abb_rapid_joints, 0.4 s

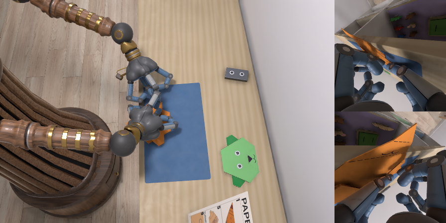R joints 34 -5 -29 86 50 -69 -83, 588 -50 16, 34 71 -61, 26 56 79, 14, tips 0 1 179, 34 0 132, 0 34 132, -34 0 132. L joints -79 -15 55 89 55 -43 -58, 580 0 14, 40 -68 -62, -31 53 -79, 12, tips 0 -3 177, 34 0 132, 0 -34 132, -34 0 132. Torso joints 559. Base. Camera 677 -626 1077, -5 47 -88, 100 -2 -6
T_ROB_R: MoveAbsJ [33.7,-4.9,-29.1,86.4,50.0,-68.7,-83.5], vmax, fine, tool0;
T_ROB_R: g_MoveTo 13.8;
T_ROB_R: Set_thumb [0.0,0.8,178.5];
T_ROB_R: Set_index [34.4,0.2,132.2];
T_ROB_R: Set_middle [0.0,34.2,132.5];
T_ROB_R: Set_ring [-34.1,0.1,131.8];
T_ROB_L: MoveAbsJ [-79.4,-15.5,54.6,89.1,55.4,-42.8,-58.2], vmax, fine, tool0;
T_ROB_L: g_MoveTo 12.0;
T_ROB_L: Set_thumb [0.0,-2.8,176.8];
T_ROB_L: Set_index [34.1,-0.2,131.8];
T_ROB_L: Set_middle [0.0,-34.3,131.8];
T_ROB_L: Set_ring [-34.2,0.1,132.0];
Set_torso [559.2];
Set_base [0.0,0.0,0.0];

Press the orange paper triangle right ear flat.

T_ROB_R: MoveAbsJ [33.8,-5.9,-28.0,91.6,48.5,-72.5,-80.7], vmax, fine, tool0;
T_ROB_R: g_MoveTo 18.9;
T_ROB_R: Set_thumb [0.0,-2.8,180.4];
T_ROB_R: Set_index [34.5,0.2,132.1];
T_ROB_R: Set_middle [0.1,34.3,132.4];
T_ROB_R: Set_ring [-34.2,0.1,131.8];
T_ROB_L: MoveAbsJ [-77.1,-16.9,52.2,95.6,49.9,-45.3,-49.7], vmax, fine, tool0;
T_ROB_L: g_MoveTo 14.6;
T_ROB_L: Set_thumb [0.0,0.3,178.8];
T_ROB_L: Set_index [34.2,-0.2,131.7];
T_ROB_L: Set_middle [0.1,-34.9,131.8];
T_ROB_L: Set_ring [-34.3,0.0,131.9];
